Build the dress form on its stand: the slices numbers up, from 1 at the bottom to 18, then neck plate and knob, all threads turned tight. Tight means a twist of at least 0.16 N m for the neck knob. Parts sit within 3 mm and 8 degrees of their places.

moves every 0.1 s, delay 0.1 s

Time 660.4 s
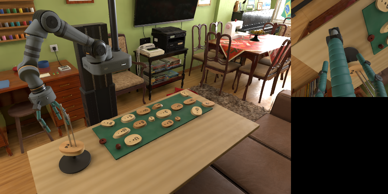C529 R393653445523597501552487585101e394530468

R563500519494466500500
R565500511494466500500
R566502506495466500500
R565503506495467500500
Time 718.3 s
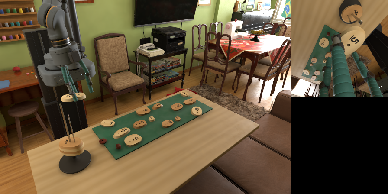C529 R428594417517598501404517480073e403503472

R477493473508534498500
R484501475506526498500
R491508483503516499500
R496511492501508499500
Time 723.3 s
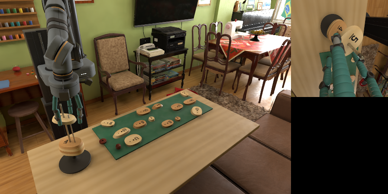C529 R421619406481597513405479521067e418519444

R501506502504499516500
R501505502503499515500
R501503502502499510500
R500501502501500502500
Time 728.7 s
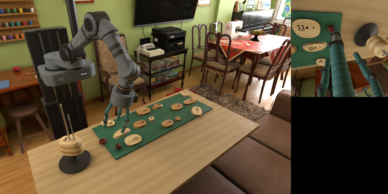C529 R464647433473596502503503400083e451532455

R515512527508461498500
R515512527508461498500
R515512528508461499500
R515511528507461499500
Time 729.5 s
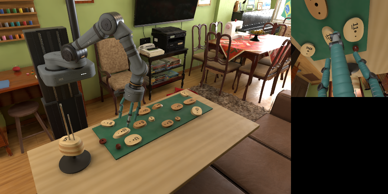C529 R476657458477597493594520471081e463536473

R515512528506461501497
R515511527506461502497
R515512525506462502497
R512516522505468502500
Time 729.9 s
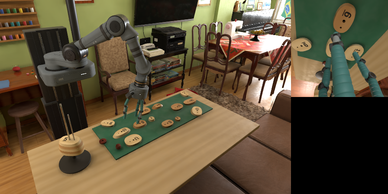C529 R482663470479597489592523531078e468539483

R510520517504476502500
R506521510502486501500
R502518504501495500500
R500510501
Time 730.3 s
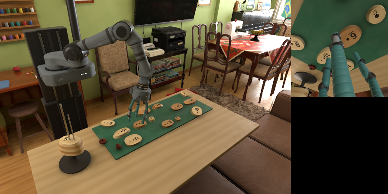C529 R484671475480597487581524553078e473547487

R499503500500500500500
R500500499
hold
R500501500
R500506499
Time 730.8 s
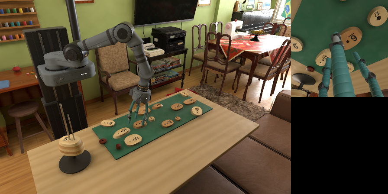C529 R484672475480597487581524553078e473548487

R500512499
R500515499
R500513500500499499481
R500508500
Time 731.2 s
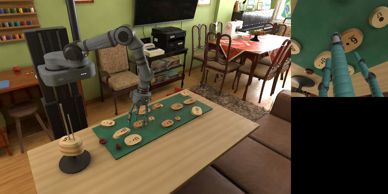C529 R484677475479597487581524553078e475552487

R500503500500500500500
R500501500
hold
hold
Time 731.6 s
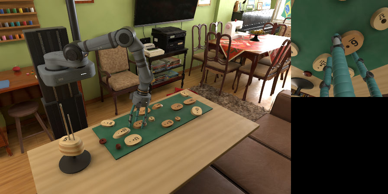C529 R484679475480597487581524554068e475553487

hold
hold
hold
R500500500
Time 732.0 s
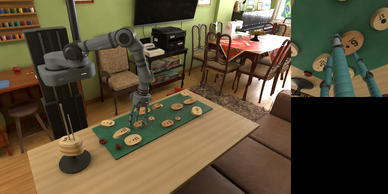C529 R484679475480597487581524554068e475553487

R500497500
R500487500
R499478500
R499476500
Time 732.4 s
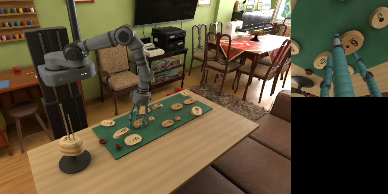C529 R484673475480597487581524554068e473548487

R500479500
R500488500
R500496500
hold
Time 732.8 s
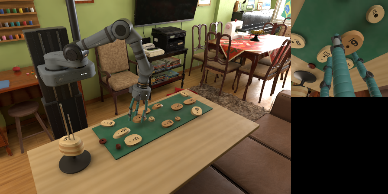C529 R484668475480597487581524554068e471543487

hold
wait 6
R497495496499506498500e499493499
R493489490497514496500
R488481484496524494500
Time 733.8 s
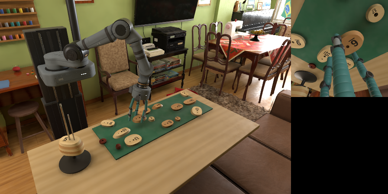C529 R483666473481597487585523548068e470540486

R484475478495531493500
R481471474496536492500
R480470473496539492500
R479469473496541492500
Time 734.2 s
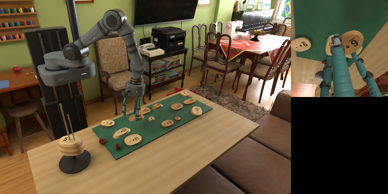C529 R477655463488599489599513501068e458527478

R479469473497541492500
R479469473498541492500
R478469474498541492500
R477468475499541493500
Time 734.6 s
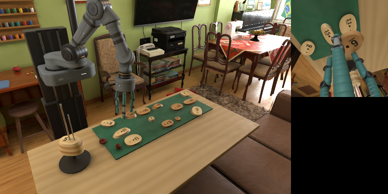C529 R468641451495599491581499441068e442516471

R476468476500541493500
R475469476501541492500
R474469477501540492500
R474469478502540493500
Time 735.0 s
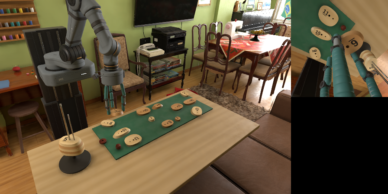C529 R458627440502600493530492405068e424508470

R473469479503541494500
R472469479504541493500
R471469479504540493500
R470469480505540494500
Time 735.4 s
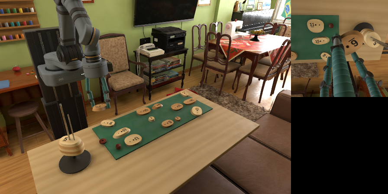C529 R446613430509599494467498406068e409504472

R470469481506541494500
R471468480507541494500
R471469480507540494500e487499501
R470476478508539494500e490500495
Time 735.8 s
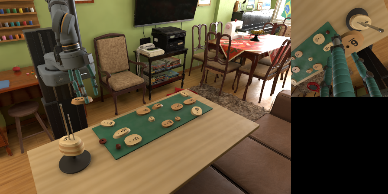C529 R434598421516599496418511443068e400502474

R470484476508538494500
R473493476508533495500
R478501479507526497500
R486508487504516498500
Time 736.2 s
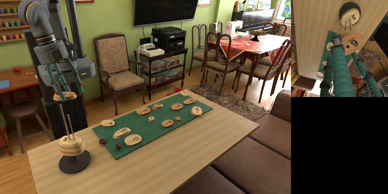C529 R422592410523597498403523495068e396503466

R494512494501508499500
R498508498
hold
R500500500
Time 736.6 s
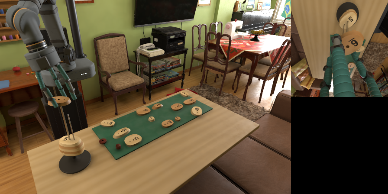C529 R419596407524597498403524507068e396504464

hold
hold
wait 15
R500506501
R500511501500501500500
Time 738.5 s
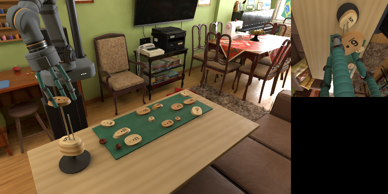C529 R419596407524597498403524507068e396504464

R500508500
hold
hold
hold
hold
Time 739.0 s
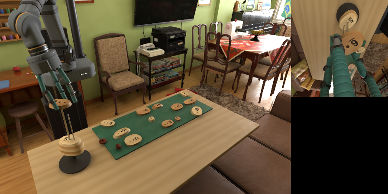C529 R419599408524597498403524508068e396504463

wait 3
R500501500
R500507500
R500513500
R500519500
R500523500
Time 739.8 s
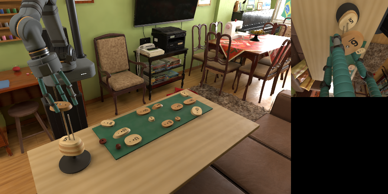C529 R419604408524597498403524508068e396504461

R500525500
R500524500
R500520500
R500515500500500502500
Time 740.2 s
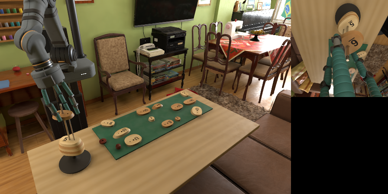C529 R419615408524597498403524508067e397506455

R501510500501500507500
R502505500502500513500
R502504500502500516500
R501504500501500516500
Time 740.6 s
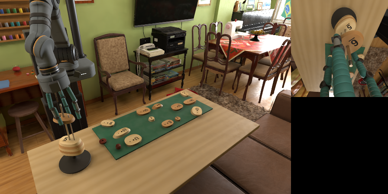C529 R420618408507600500401507508067e404508454

R501504500501500516500
R500504500502500516500
R500505500502500516500
R499505500502500516500
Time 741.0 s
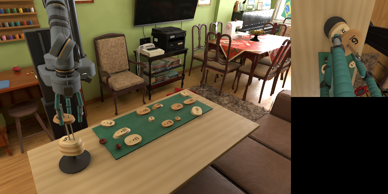C529 R421620408482598502402482508066e415513451

R499504500502500516500
R499504500502500516500
R498505500501499516500
R498505500501499515500
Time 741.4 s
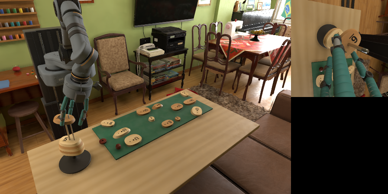C529 R421622408459591503409459507066e426520447

R498503500501500509500
hold
R498499500500500494500
R498498501499500489500
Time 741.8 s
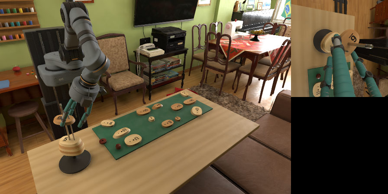C529 R421623407454589503411454507066e429522445

R498497501499500492500
hold
hold
hold
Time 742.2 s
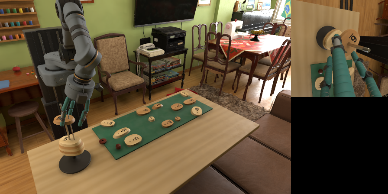C529 R421622407460592503409460507066e426519447

hold
hold
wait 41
R499511500
R499523500
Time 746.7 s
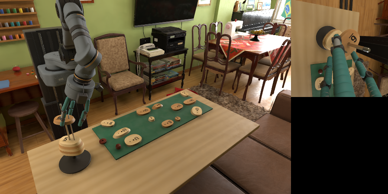C529 R421623407461592503408460507066e426520446

R499534500
R499541500
R500541500
R500537500
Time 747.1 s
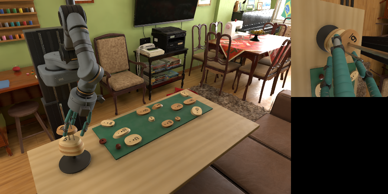C529 R421640407460592503409460507066e430528440

R500527500
R500517500499500500513
R500509500
R500504500
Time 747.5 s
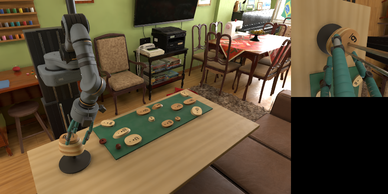C529 R421648408460591503409460508070e432534437

R500502499500500499500
hold
R500500500
hold
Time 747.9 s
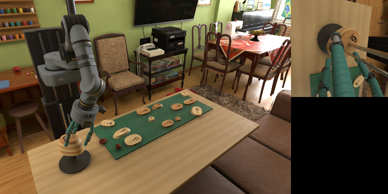C529 R421649407460592503409460508079e432534437

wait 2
R502491500
R507482500
R524480498
R540484500500501500500
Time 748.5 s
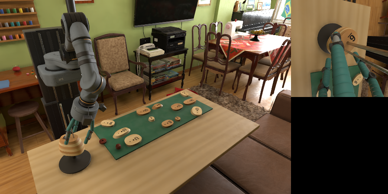C529 R423644407461592503408461508079e433531439

R548489514499503499500
R549495531497506497500
R545501542496508496500
R542506547496509496500
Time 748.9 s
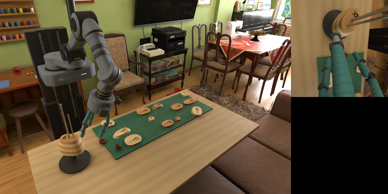C529 R443640417464593502408464515079e443530450

R541510547497509496500
R542512545497509495500
R542513545497510495500
R541513546497510495500
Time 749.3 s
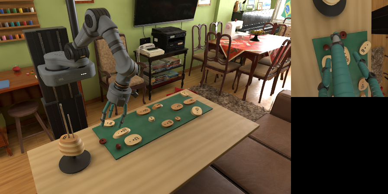C529 R461644438470595502409471530079e453530463

R541513545498509495500
R541513545498509495497
R540513546498510495500
R539512548498510494500
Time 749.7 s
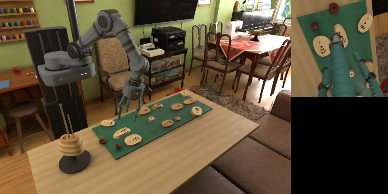C529 R478650459476597502413478544077e462534477

R538512549498509494500
R536513549498509495500
R535513549498510495500
R534513551499510495500
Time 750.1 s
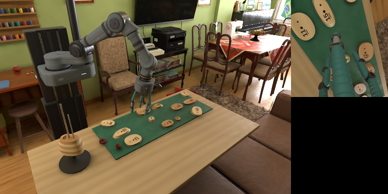C529 R493656481483599502420486558076e470538493

R533513551499510494500
R532513552499510494500
R532513553499510494500
R531513551499510495500
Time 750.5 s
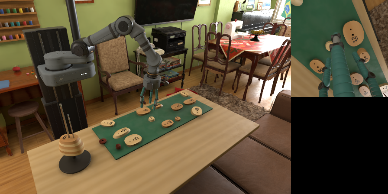C529 R506662505491600502429492570076e475544510

R529513546499509495500
R524513539500507495500
R515514525500505497500
R508514511500502498500
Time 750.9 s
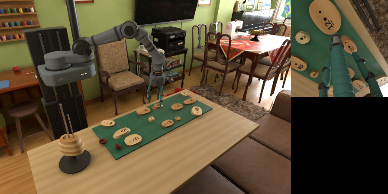C529 R517668524497600502438497578076e477552522

R503509502
hold
hold
hold
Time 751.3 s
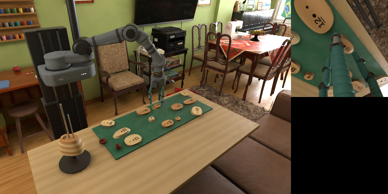C529 R518671526498600502439498579076e478554523

hold
B500506500
B500517500
B500529500
